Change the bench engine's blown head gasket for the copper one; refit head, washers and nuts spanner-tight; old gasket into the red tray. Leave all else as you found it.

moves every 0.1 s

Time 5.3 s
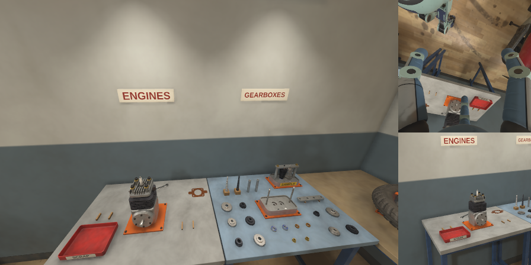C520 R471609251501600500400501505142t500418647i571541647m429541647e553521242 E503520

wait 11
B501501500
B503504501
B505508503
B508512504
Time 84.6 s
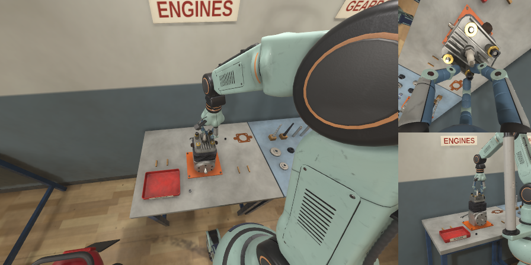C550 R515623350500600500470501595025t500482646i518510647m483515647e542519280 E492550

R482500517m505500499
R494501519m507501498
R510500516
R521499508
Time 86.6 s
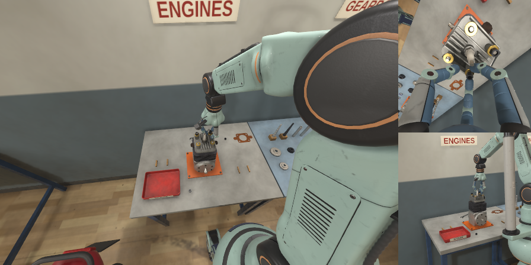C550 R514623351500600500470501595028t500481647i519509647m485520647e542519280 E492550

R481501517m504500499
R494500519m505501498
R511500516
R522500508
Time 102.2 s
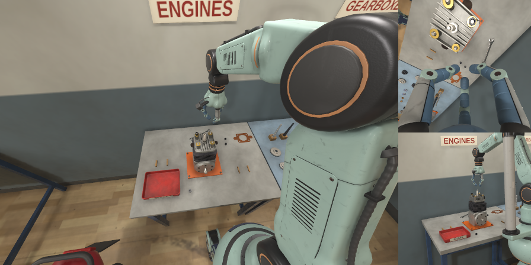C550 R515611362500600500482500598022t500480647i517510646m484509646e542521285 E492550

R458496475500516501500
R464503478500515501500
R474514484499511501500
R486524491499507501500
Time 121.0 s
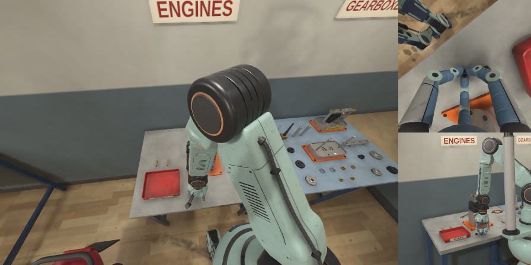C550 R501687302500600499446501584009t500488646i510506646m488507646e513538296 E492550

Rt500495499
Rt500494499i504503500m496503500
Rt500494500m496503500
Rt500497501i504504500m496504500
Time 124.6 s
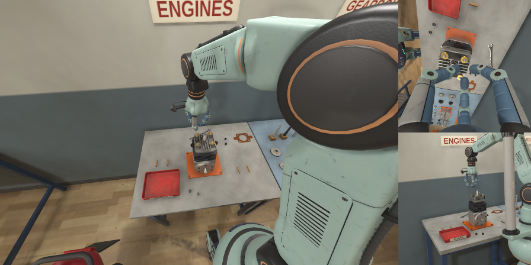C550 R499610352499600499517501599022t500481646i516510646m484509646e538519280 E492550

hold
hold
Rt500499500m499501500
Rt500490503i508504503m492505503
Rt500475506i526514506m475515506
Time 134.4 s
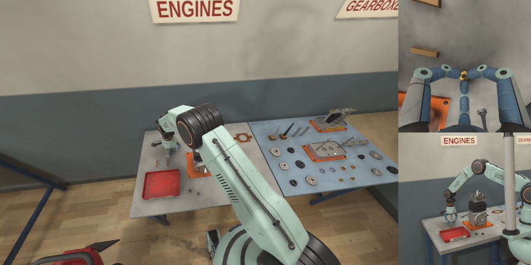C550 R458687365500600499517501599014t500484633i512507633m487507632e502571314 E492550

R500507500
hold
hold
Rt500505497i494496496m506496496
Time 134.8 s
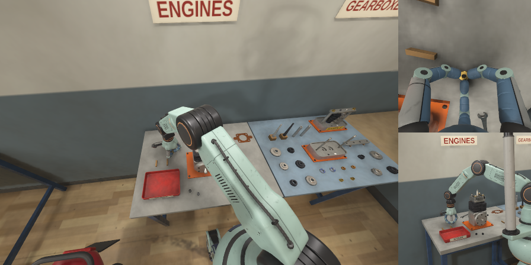C550 R458690365500600499517501599014t500484633i512507633m486507632e501572314 E492550

Rt500502499i498499499m502499499
Rt500499500i501501500m499501500
Rt500496500i503502500m497502500
Rt500494500i505503500m495503500
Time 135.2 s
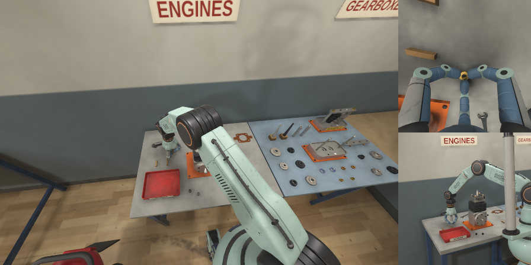C550 R458690365500600499517501599015t500484633i513507633m486508632e501572314 E492550

Rt500493500i508504500m494504500
Rm495503500
Rt500498500i504502500
hold
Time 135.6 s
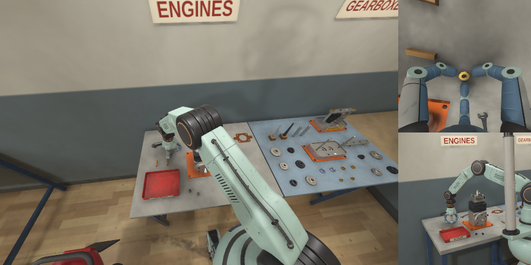C550 R458690365500600499517501599031t500476633i520511633m480511632e501572314 E492550

hold
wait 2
R500492500t500501500i499500500m501500500
R500483500
R500473500
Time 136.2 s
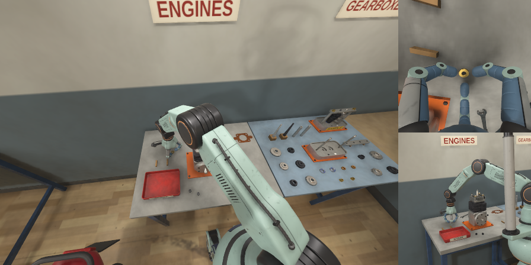C550 R458687365500600500517501599031t500476633i521512633m479512633e502570313 E492550

R500466500
R502458500500497500500
R504452499500493500500
R508449498499491499500
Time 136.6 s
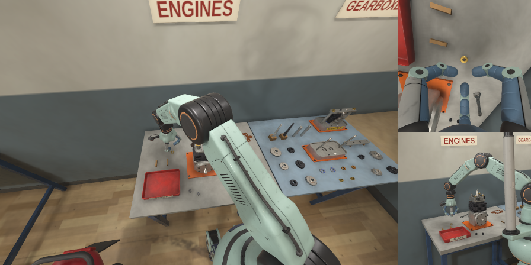C550 R459669365499600500512500599030t500477633i520512633m480512632e506558309 E492550

R513449498499491499500
R518450497500492500500
R521451496500492500500
R523452495499491499500
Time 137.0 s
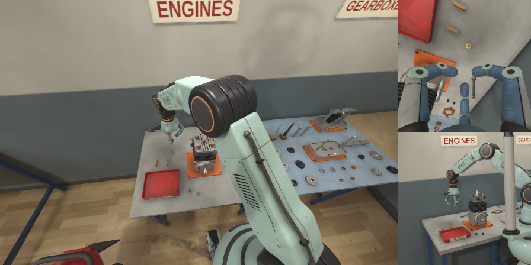C550 R465650364499600500501500600030t500477633i520512633m480512632e514544303 E492550

R524453495499491499500
R526455495500492499500
R529456494500492499500
R532458494499491500500
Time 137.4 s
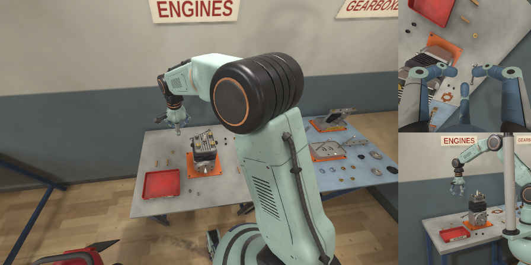C550 R477627362500600500486500599030t500477633i520512633m480512632e523532295 E492550

R536462493499491500500
R542470492500492499500
R546479490500492499500
R548488490499491499500
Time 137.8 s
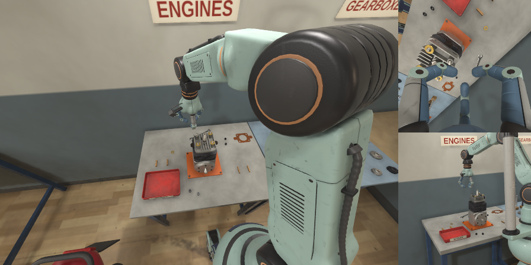C550 R495614358499600500473500596030t500477633i520512633m480512632e535523286 E492550

R548497490499491499500
R541506492500492499500
R533513494500492499500
R519521496
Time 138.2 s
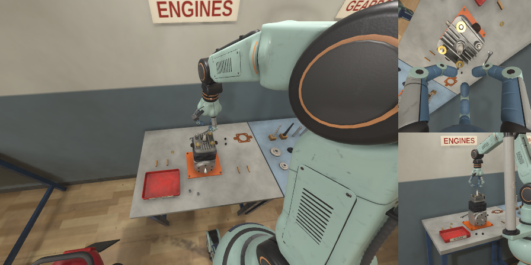C550 R513615355500600499461500592030t500477633i520512633m480512632e542519280 E492550

R508527498500498499500
R501525500
R500521500
R500515500
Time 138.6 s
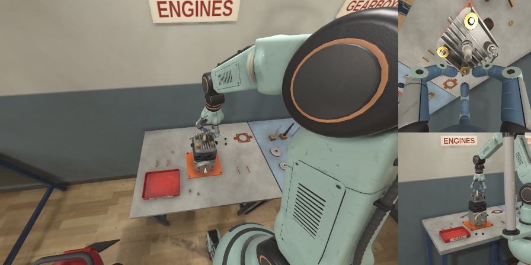C550 R515626354501600499459501591030t500477633i520512633m480512632e541520284 E492550

R500511500
R500506500
hold
hold
Rt500505500i496497500m504497500
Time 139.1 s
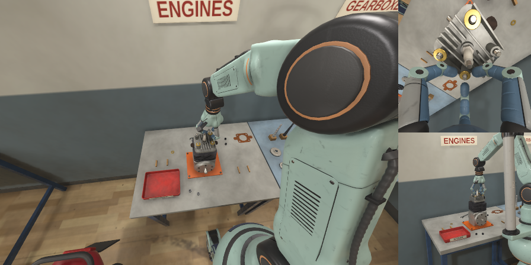C550 R515629354501600499459501591030t500477633i520512633m480512632e541521285 E492550

hold
Rt500504500i495497500m504497500
Rt500504500i495498500m504498500
Ri495498500m504498500
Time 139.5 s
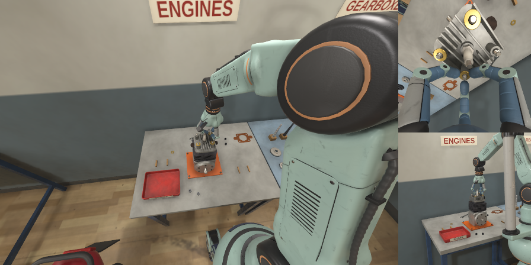C550 R515629354501600499459501591019t500482633i515508633m485509633e541521285 E492550

Rt500504500i495498500m504498500
Rt500499500i500500499m504497500
R500501500t500500499i498499498m501499499
Rt500503497i494496496m505497496
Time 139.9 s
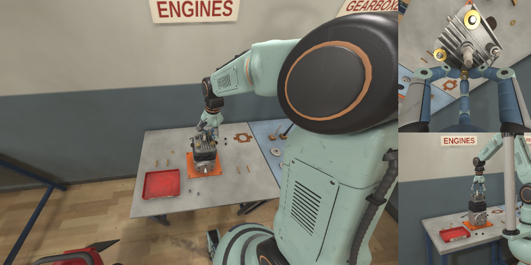C550 R515628354501600499459501591015t500483633i514508633m487507633e541521285 E492550

Ri495497497
Rt500504498m504498497
Ri495496497
Rt500505497i494496496m505497496
Ri493495496m506496496
Rt500506497m507496495
R500500500i492494495
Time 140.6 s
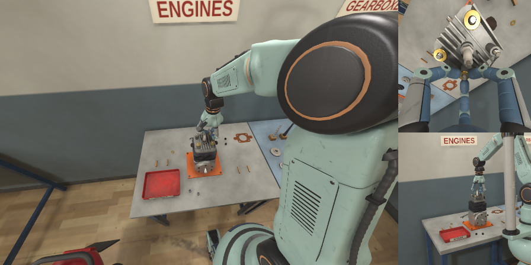C550 R515628354500600499459501591015t500484632i513508632m487507632e541521285 E492550

R500498500t500507496i491494494m508495494
R500494500i491493494m509495494
R500487500t500506496i493494495m507496495
R500480500
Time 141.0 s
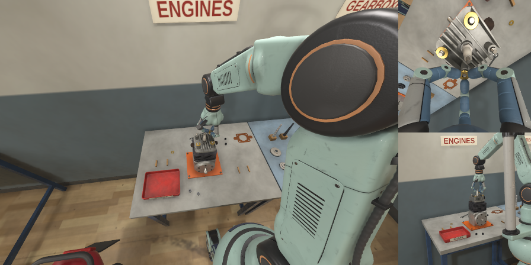C550 R515624354501600499459501591014t500484633i514507633m488508632e541520283 E492550

R497473502i492495495
R491469505
R476477513
R462490521
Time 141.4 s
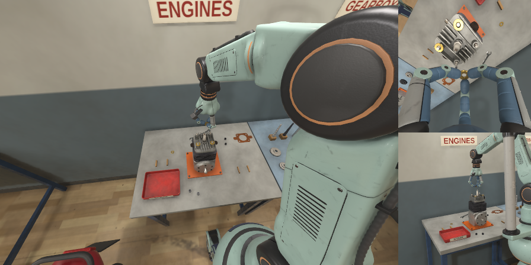C550 R508614358501600500459501591014t500484632i514507633m488508632e540520283 E492550

R455505526t500507496i490495494m507494494
R455515526i489495493m508493493
R460526522500500501500t500508495i488494492m509493492
R466535518
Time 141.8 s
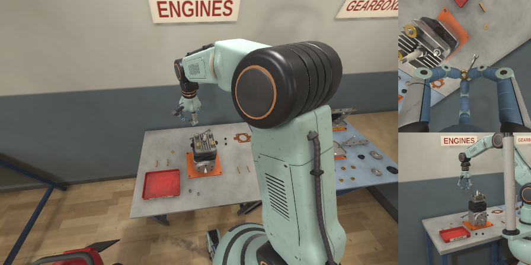C550 R490621368501600498459502591014t500484633i513507633m488507632e530530295 E492550

R471543516
R474547515
R478549513
R480550511
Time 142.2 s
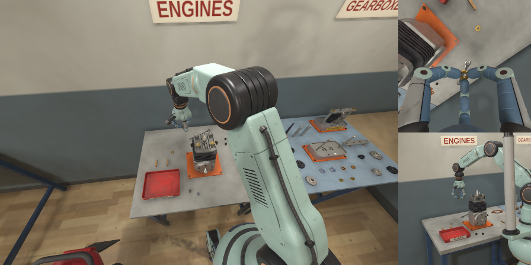C550 R480639373501600498460502591014t500484633i513507633m488507632e521543306 E492550

R481551511
R482550510
R486550508
R490549506
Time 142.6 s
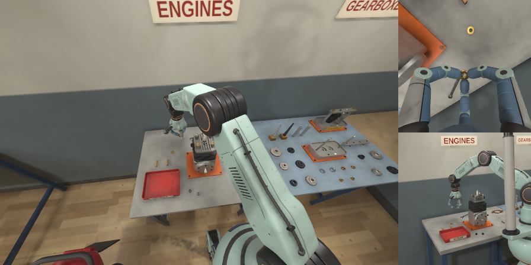C550 R472664378501600499460502591014t500484633i513507633m488507632e513558314 E492550

R494546503
R496542501
R498535501
R500531500t500506496i492496494m506494495
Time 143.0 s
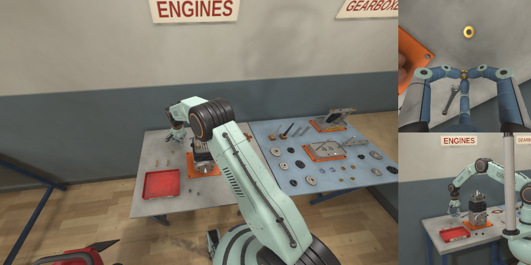C550 R470681379500600499460501591014t500484633i513507633m488507632e510569318 E492550

R501525500
R500521500
R500515500
R500510500
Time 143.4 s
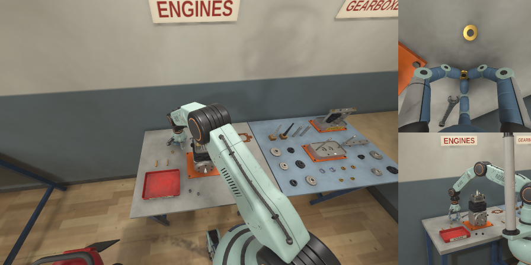C550 R470688379500600499460501591014t500484633i513507633m487507632e509575320 E492550

R500505500
R500502500
hold
hold
Rt500503499i496498498m504497498
